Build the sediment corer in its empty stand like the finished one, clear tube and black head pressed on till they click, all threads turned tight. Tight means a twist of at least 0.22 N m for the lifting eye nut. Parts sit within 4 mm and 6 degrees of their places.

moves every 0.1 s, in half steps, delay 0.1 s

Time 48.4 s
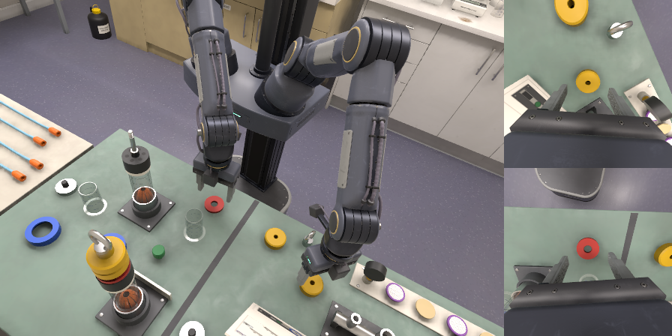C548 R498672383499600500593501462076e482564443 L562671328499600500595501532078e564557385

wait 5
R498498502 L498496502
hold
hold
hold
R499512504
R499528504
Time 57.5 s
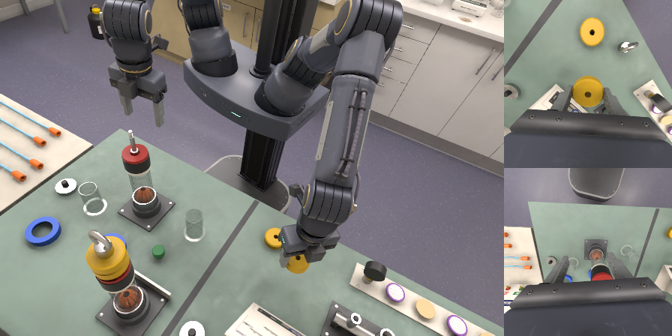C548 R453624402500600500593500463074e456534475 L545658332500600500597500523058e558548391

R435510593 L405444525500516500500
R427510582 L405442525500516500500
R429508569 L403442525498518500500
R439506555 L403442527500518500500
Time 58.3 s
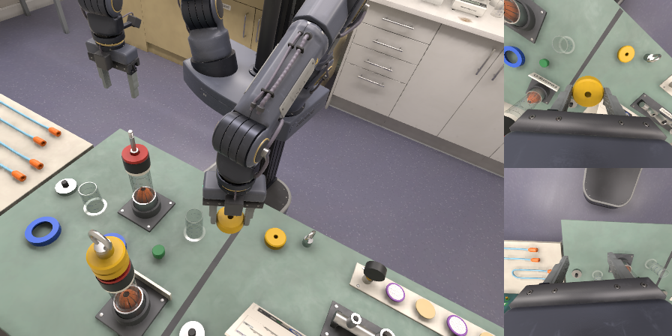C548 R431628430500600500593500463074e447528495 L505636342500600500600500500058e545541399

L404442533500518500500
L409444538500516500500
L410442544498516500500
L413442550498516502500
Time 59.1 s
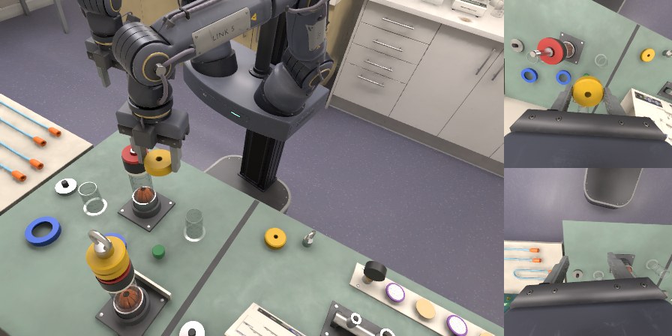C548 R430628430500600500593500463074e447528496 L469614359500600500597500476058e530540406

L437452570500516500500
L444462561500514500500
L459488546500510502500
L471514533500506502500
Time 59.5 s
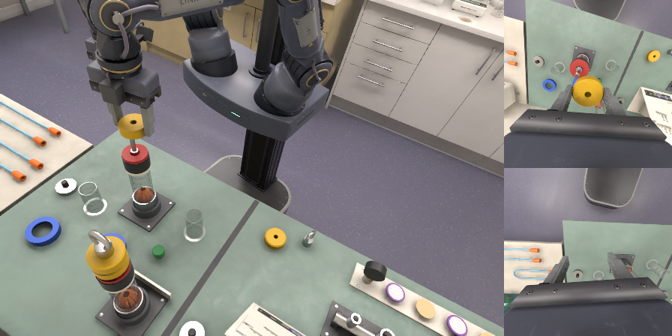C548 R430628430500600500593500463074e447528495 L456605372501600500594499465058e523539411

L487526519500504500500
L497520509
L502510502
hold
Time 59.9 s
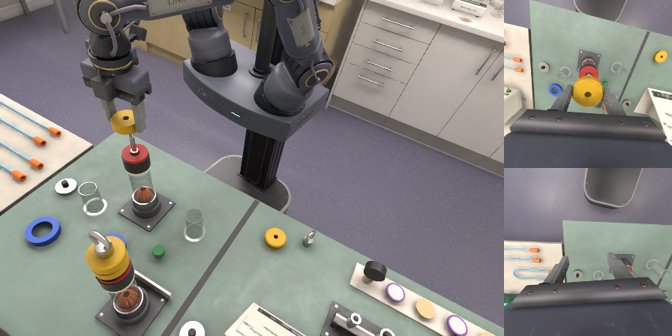C548 R430628430500600500593500463074e447528495 L451609377500600500592500462058e521540412

hold
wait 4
R504500499 L504496501
hold
hold
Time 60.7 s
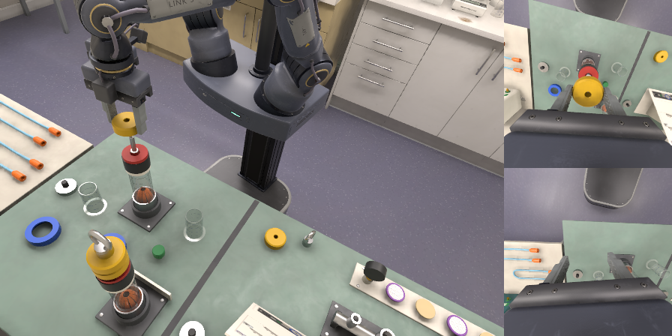C548 R431628430500600500593500463074e447528495 L452609376500600500593500462058e521540412

hold
L503506504
L505514503
L504522501
L504526501
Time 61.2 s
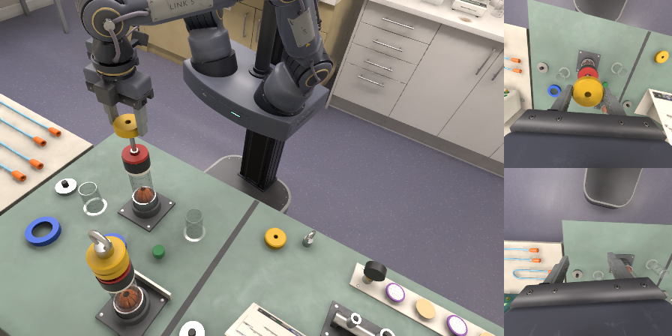C548 R431628430500600500593500463074e447528495 L452611377500600500593500462058e521540412

L502534502
L502540502
L502542502
L502538502
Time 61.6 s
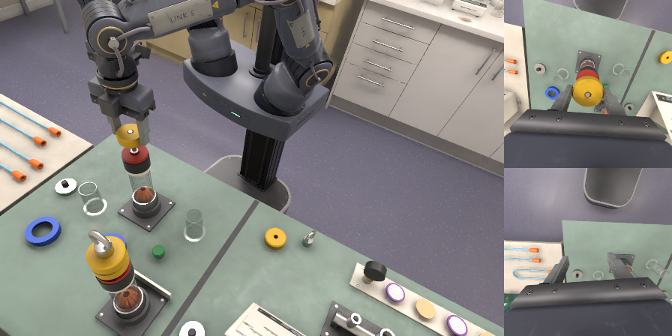C548 R431628430500600500593500463074e447528495 L452619377500600500593500462058e520541411

L502526502
L502516502
L502506502
hold
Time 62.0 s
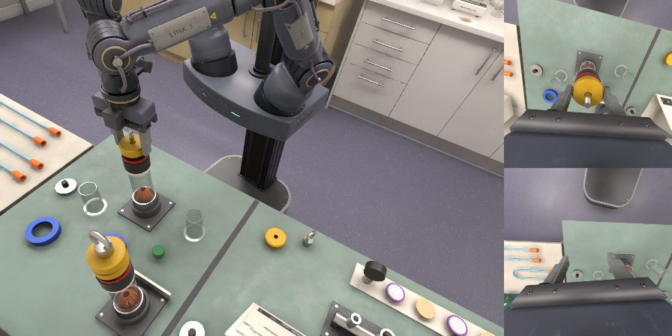C548 R431628430500600500593500463074e447528495 L452626377500600500593500462058e519542410

hold
hold
hold
L502500502500500500517
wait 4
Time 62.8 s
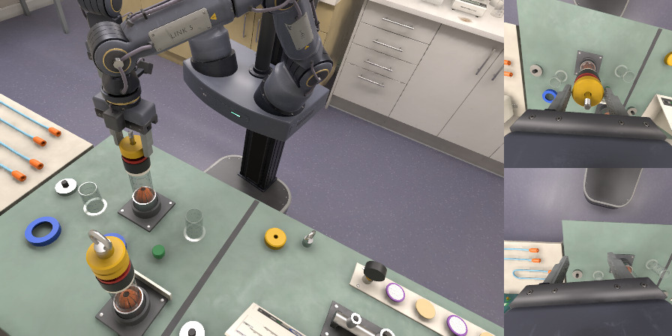C548 R431628430500600500593500463074e447528495 L452626377500600500593500462070e519542410

hold
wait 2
L502484502
L505470503
L517456517
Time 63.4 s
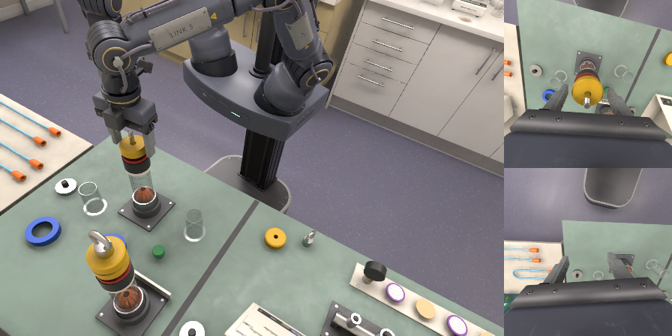C548 R431628430500600500593500463074e447528495 L452624377500600500593500462075e519542410

L534458533500504500503
L561478548500506500500
L580508549500508500500
R502498502 L592534525500508500500
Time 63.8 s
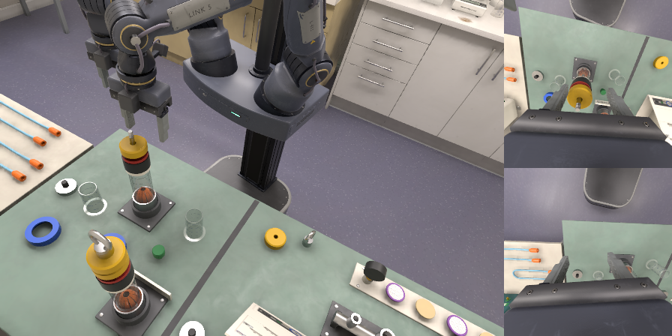C548 R431628430500600500593500463074e447528495 L461619384500600500591500460075e527536414

L597552495500508500500
L597560475500508500500
L594560467500508500500
L591560466500508500500
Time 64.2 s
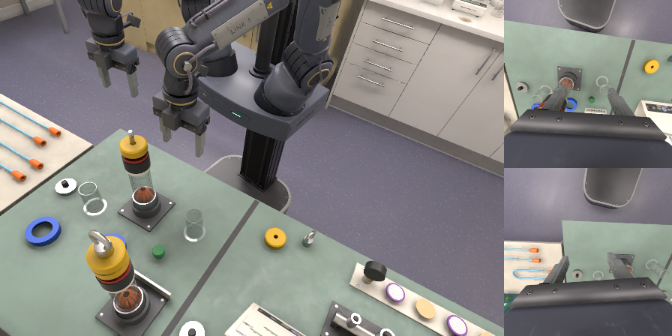C548 R431628430500600500593500463074e447528495 L480630382500600500589500454078e540532414

L591560466500508500500
L593560463500508500500
L593560463500508500500
L593562463500508498500
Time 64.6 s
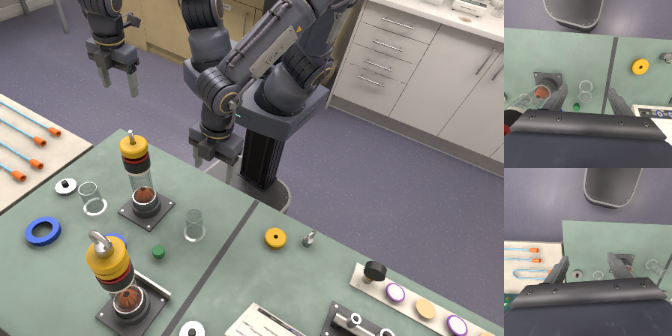C548 R431628430500600500593500463074e447528495 L499642375499600500586501449078e547532411

L593562465500506498500e529520467
L589560466500506500500
L591560464500508500500
L593560463498508500500
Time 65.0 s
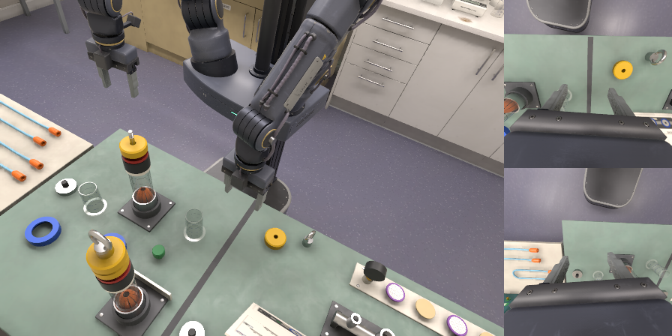C548 R431628430500600500593500463074e447528495 L518655367500600500583501445078e553536404

L591560466498508500500
L578552472500506500500
L565542474500506500500
L544528484
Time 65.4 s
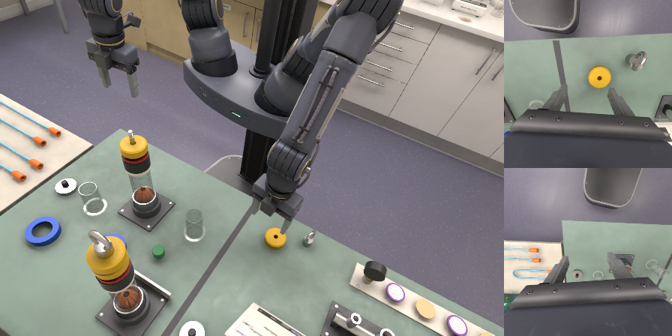C548 R431628430500600500593500463074e447528495 L535667360499600501580501440078e559542397

L529516491498502498500
L512506498
hold
L500498502500500500500
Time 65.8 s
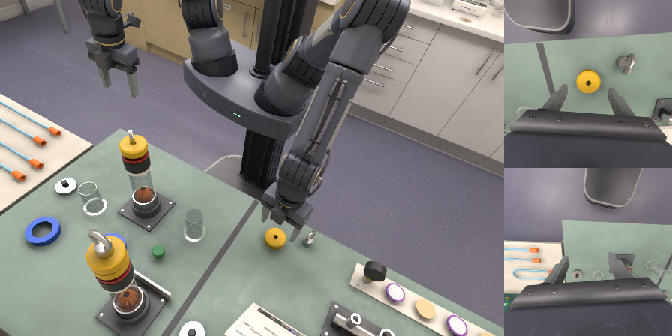C548 R431628430500600500593500463074e447528495 L540671358500600500579500439078e561545394

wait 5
L498498502
hold
hold
hold
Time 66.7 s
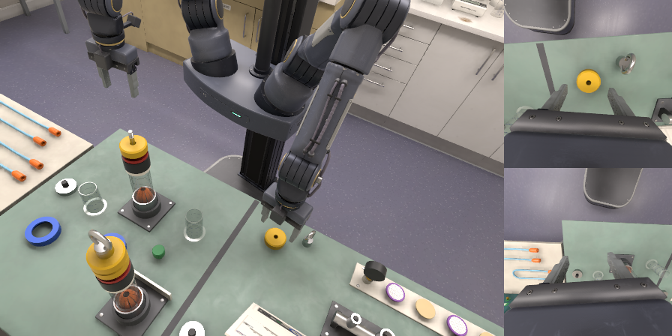C548 R431628430500600500593500463074e447528495 L540671358500600500579500439078e561545394

L500512502
L500530502
L500548500
L498556500
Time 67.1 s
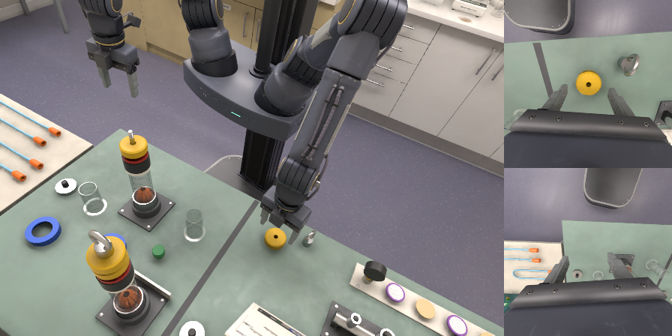C548 R431628430500600500593500463074e447528495 L540675358500600500579500439078e560547392

L498548502
L500532502
L502514502
hold
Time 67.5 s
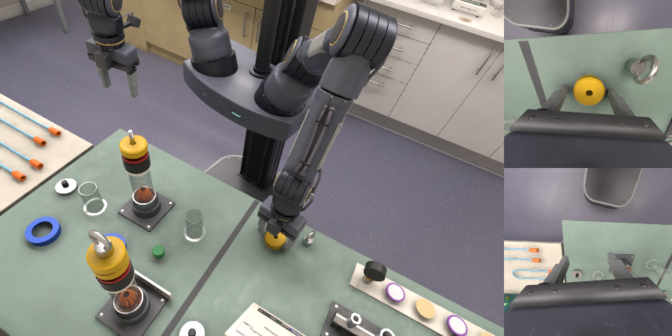C548 R431628430500600500593500463074e447528495 L540684358500600500579500439078e557554387

hold
L498498502500500500468
hold
L500500502
hold
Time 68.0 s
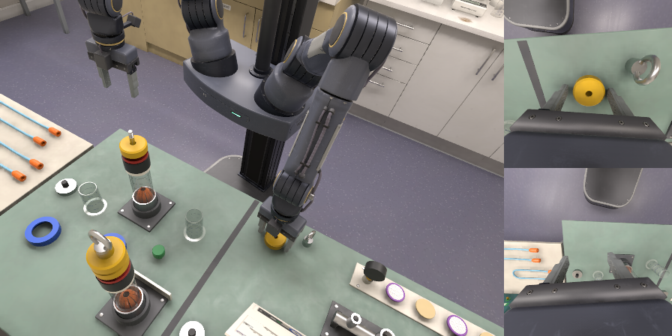C548 R431628430500600500593500463074e447528495 L540684358500600500579500439068e557554386

hold
hold
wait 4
L500484502
L498466502
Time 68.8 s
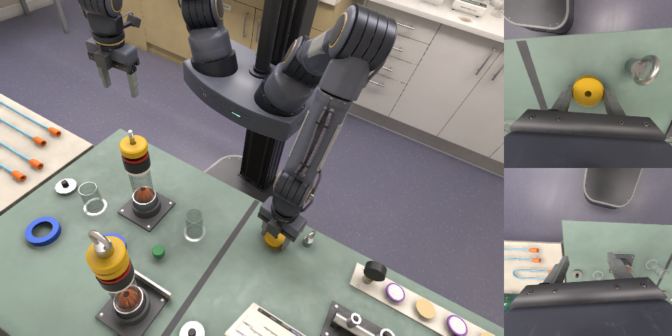C548 R431628430500600500593500463074e447528495 L540684358500600500579500439056e557554386

L490436504
L481410505
L463396509
L448400513
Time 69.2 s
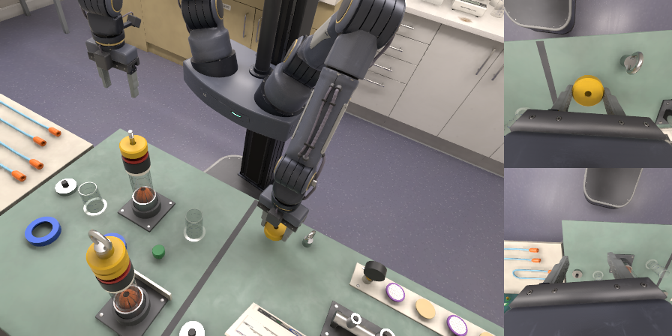C548 R431628430500600500593500463074e447528495 L538671358500600500579500439056e559547392

L430408516
L420418518
L414422519
L414426521
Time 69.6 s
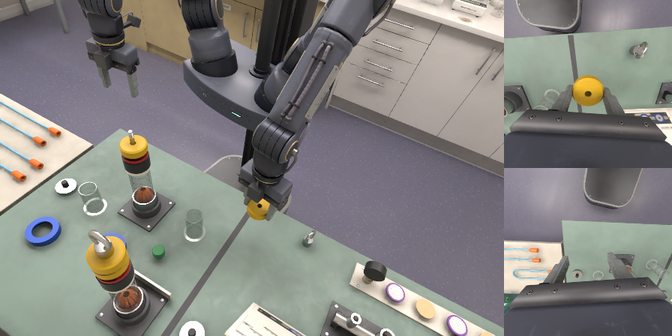C548 R431628430500600500593500463074e447528495 L523653361500600500579500439056e557538403

L412424520
L412424521
L410424522
L412424521
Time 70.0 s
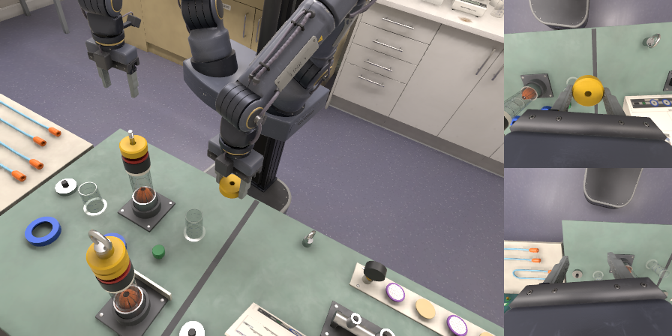C548 R431628430500600500593500463074e447528495 L505638365500600500579500439056e553534408

L412424520
L414426519
L414426521
L414424521
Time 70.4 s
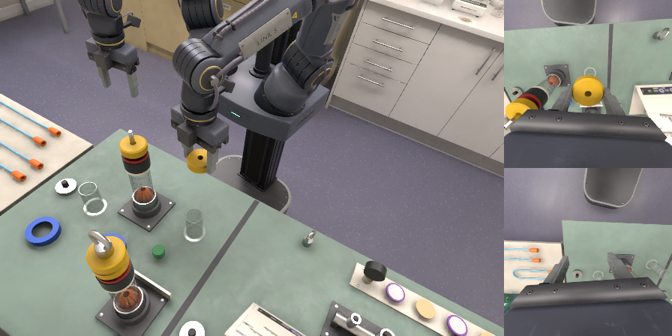C548 R431628430500600500593500463074e447528495 L487623369500600500579500439056e547533410

L412424521
L412424520
L416428519
L418432518
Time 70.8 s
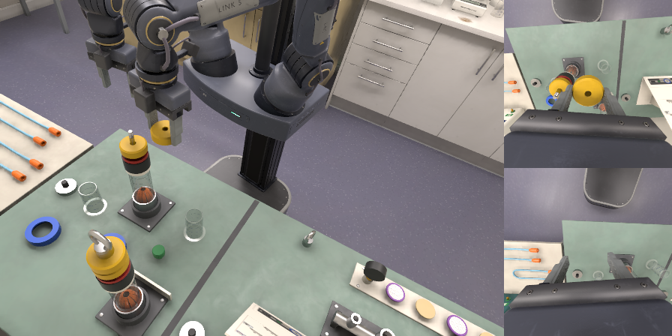C548 R431628430500600500593500463074e447528495 L469608373500600500579500439056e537534411

L426454519
L438482515
L457518512
L475542506
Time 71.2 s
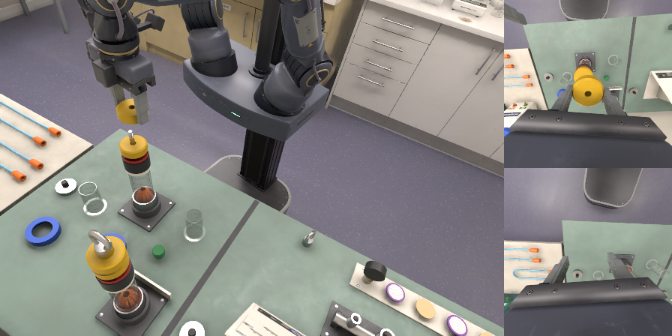C548 R431628430500600500593500463074e447528495 L454601376500600500579500439056e525538411

L490544504
L500530500
L502512502
hold
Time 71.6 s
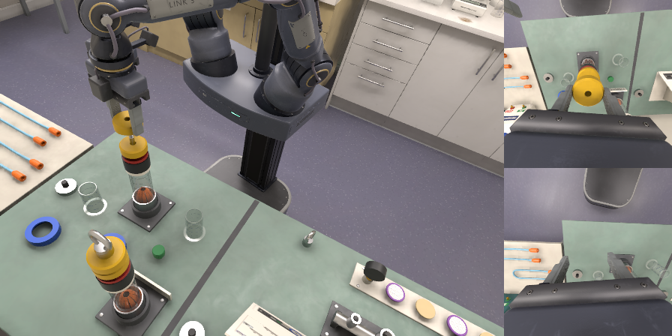C548 R431628430500600500593500463074e447528495 L452609376500600500579500439056e522540410

hold
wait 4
L504496501
hold
hold
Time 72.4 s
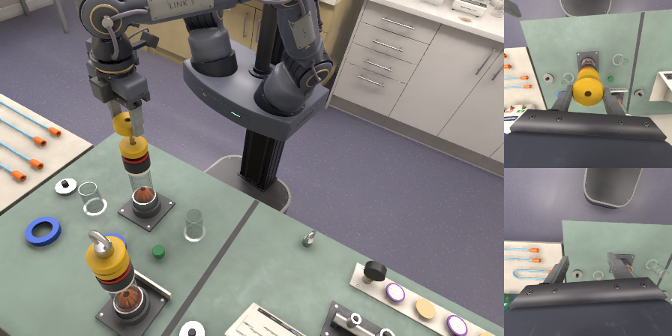C548 R431628430500600500593500463074e447528495 L452610376500600500579500439056e522540410

hold
L502504500
L502512498
L502522498
L502524500
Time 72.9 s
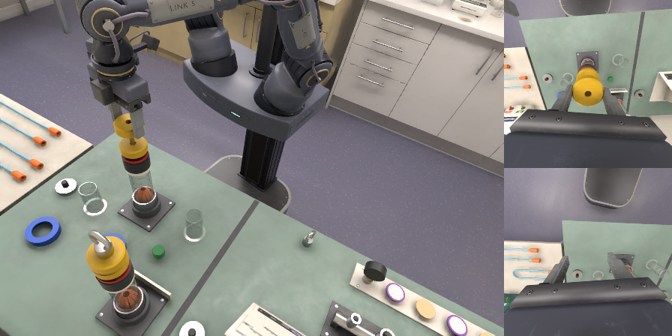C548 R431628430500600500593500463074e447528495 L452611376500600500579500439056e522541410

L502530502
L502532502
L502526502
L502516502
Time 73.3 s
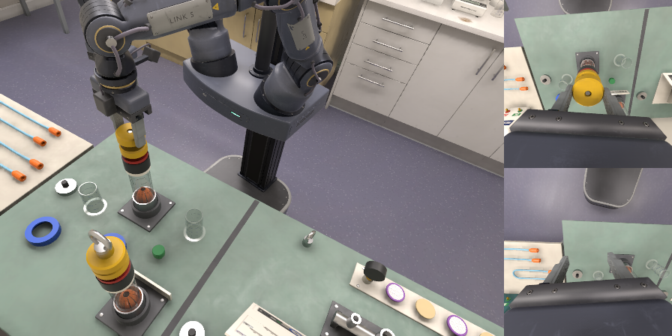C548 R431628430500600500593500463074e447528495 L452618376500600500579500439056e521542409

L502504500
hold
hold
hold
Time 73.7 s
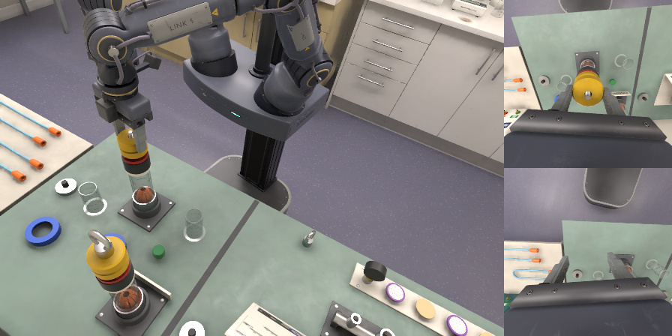C548 R431628430500600500593500463074e447528495 L452620376500600500579500439056e521542408

hold
L502498502500500500519
hold
hold
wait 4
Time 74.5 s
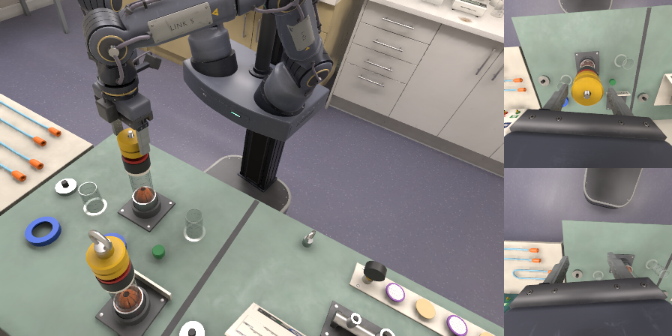C548 R431628430500600500593500463074e447528495 L452620376500600500579500439075e521542408

hold
L500486502
L503472504498502500500
L513448506
L528436509
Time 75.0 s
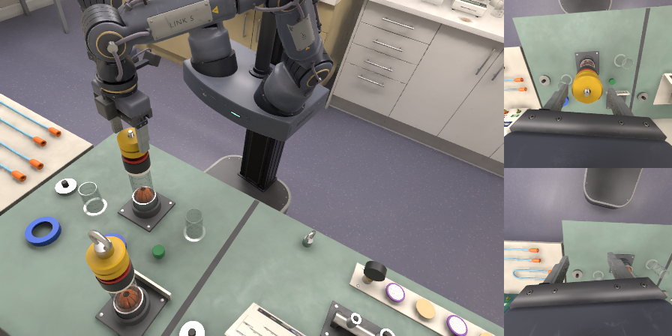C548 R431628430500600500593500463074e447528495 L452618376500600500579500439075e521542409

L553448513
L577476521500502500461
L596508524
L602526525502502500500
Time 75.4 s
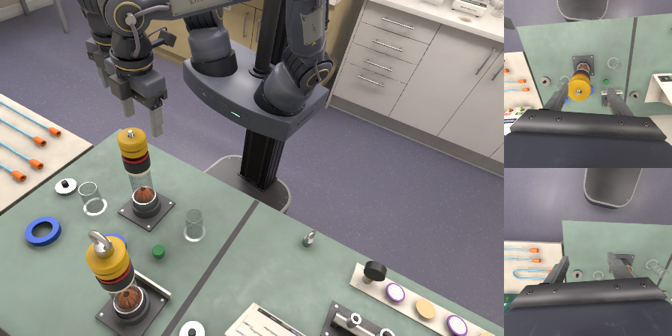C548 R431628430500600500593500463074e447528495 L461608378500600499578500438075e531535413

L605536518502502500500
L606538512500504500500
L606540504
L605540494500502498500
